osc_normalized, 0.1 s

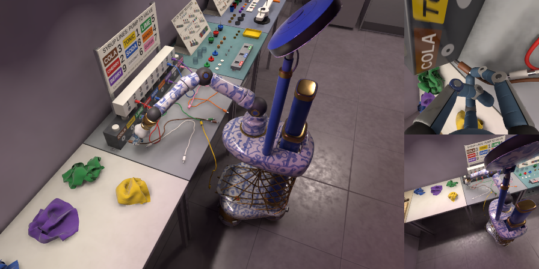R 643 371 911, 50 21 -84, -86 4 -51, 13, tips 0 28 101, 8 1 144, -7 1 144. Base. Camera -143 1226 2169, 27 -62 -74, -92 -39 -1

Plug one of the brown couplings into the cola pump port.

[0.003, 0.002, -0.001, 0.000, 0.000, 0.000, 0.84, 0.000, 0.000, 0.000, 0.000, 0.000, 0.000, 0.000, 0.000, 0.000, 0.000, 0.000, 0.000]
